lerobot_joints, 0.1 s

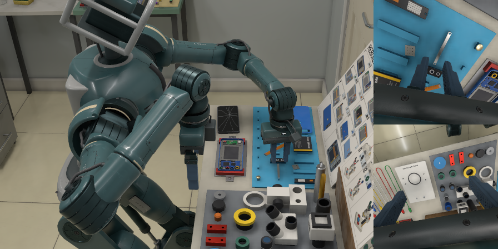R joints 150 75 -109 126 -53 112 -124, 270 -306 327, 0 0 -100, -1 100 0, 110. L joints 74 26 -82 92 -104 91 -13, 469 79 47, 0 0 -100, -98 -20 0, 25. Torso joints 334. Base. Camera 397 -1193 1061, -13 81 -57, 99 11 -6
{"right_j1.pos": 150.0, "right_j2.pos": 75.1, "right_j3.pos": -108.8, "right_j4.pos": 126.2, "right_j5.pos": -53.1, "right_j6.pos": 112.2, "right_j7.pos": -124.5, "right_grip.pos": 100, "left_j1.pos": 74.2, "left_j2.pos": 25.5, "left_j3.pos": -82.2, "left_j4.pos": 92.1, "left_j5.pos": -103.9, "left_j6.pos": 91.2, "left_j7.pos": -13.2, "left_grip.pos": 23, "t1.pos": 333.6, "forward.pos": 0.0, "left.pos": 0.0, "turn_left.pos": 0.0}

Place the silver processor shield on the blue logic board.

{"right_j1.pos": 150.0, "right_j2.pos": 75.1, "right_j3.pos": -108.8, "right_j4.pos": 126.2, "right_j5.pos": -53.1, "right_j6.pos": 112.2, "right_j7.pos": -124.5, "right_grip.pos": 100, "left_j1.pos": 74.7, "left_j2.pos": 22.5, "left_j3.pos": -82.3, "left_j4.pos": 83.0, "left_j5.pos": -104.5, "left_j6.pos": 90.0, "left_j7.pos": -16.6, "left_grip.pos": 23, "t1.pos": 333.6, "forward.pos": -0.2, "left.pos": 0.2, "turn_left.pos": 0.0}
